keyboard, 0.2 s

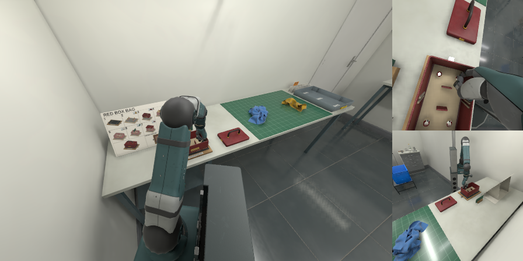R -10 628 624, -60 80 7, 79 60 -9, 0, tips 33 78 95, 29 110 121, 5 41 64. Base. Head -83 41. Camera 723, 0 66 75, 100 0 0

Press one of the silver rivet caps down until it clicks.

> f1
